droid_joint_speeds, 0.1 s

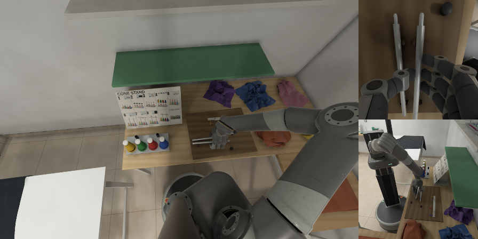R joints -13 65 41 121 -100 45 -133, 326 320 63, 2 -3 -100, -46 -89 1, 6, tips 0 -16 176, 30 14 178, 0 13 178, -30 13 178. Torso joints 929. Base. Head 59 64. Camera -27 208 977, 23 38 -90, 86 -52 0

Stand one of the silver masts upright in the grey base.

[-0.56, -0.23, 0.20, -0.15, 0.50, 0.83, 0.81, 1.00, 0.000, 0.000, 0.000, 0.000, 0.000, 0.000, 0.000, 0.000, 0.000, 0.000, 0.000, 0.000, -0.001, 0.000, 0.000, 0.00, 0.00, 0.00]
